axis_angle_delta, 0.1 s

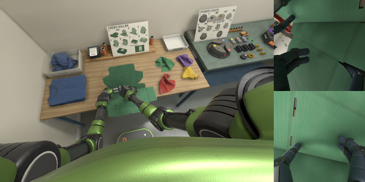R 498 -48 819, 12 7 -99, -43 90 2, 100, tips 0 -60 145, 12 58 146, -12 58 146. L 587 60 882, 55 -71 -43, 56 70 -45, 44, tips 0 30 128, 12 -31 131, -12 -31 131. Base. Camera 88 -11 1787, 41 -9 -91, -21 -98 0

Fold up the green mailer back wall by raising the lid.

right position: -0.1 -0.1 -1.3; rotation: 0.98 -0.17 0.10 0.3; gripper: 10.1; thumb: 0.0 0.0 0.1; index: 0.0 -0.1 0.2; middle: 0.0 0.0 0.0
left position: 2.0 0.5 -1.2; rotation: 0.09 1.00 -0.03 8.8; gripper: 4.3; thumb: 0.0 -0.1 0.0; index: 0.0 0.0 0.0; middle: 0.0 0.0 0.0
base: 0.0 0.0 0.0
